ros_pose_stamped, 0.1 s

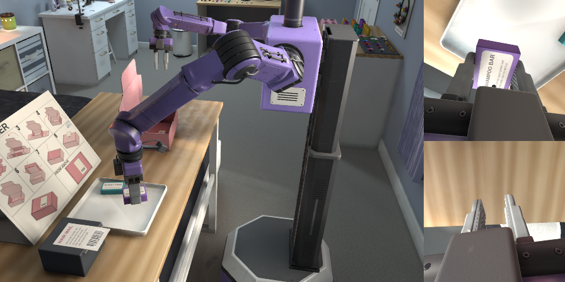R 589 -228 199, -2 27 -96, 99 12 2, 30. L 450 513 84, 1 0 -100, 45 -90 0, 50. Base. Camera 90 1316 750, 15 -85 -50, -98 -18 1
right_pose: {position: {x: 0.5889, y: -0.2276, z: 0.1988}, orientation: {x: -0.655, y: -0.744, z: -0.095, w: 0.095}}
right_gripper: {position: 0.0296}
left_pose: {position: {x: 0.4504, y: 0.5133, z: 0.0839}, orientation: {x: -0.973, y: -0.229, z: -0.004, w: 0.000}}
left_gripper: {position: 0.0496}
base: {forward: 0.0000, left: 0.0000, turn_left: 0.000}

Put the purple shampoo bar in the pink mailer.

right_pose: {position: {x: 0.5891, y: -0.2282, z: 0.1986}, orientation: {x: -0.656, y: -0.743, z: -0.095, w: 0.096}}
left_pose: {position: {x: 0.4585, y: 0.4483, z: 0.1177}, orientation: {x: -0.978, y: -0.208, z: 0.000, w: -0.002}}
left_gripper: {position: 0.0457}
base: {forward: -0.0001, left: 0.0000, turn_left: 0.000}
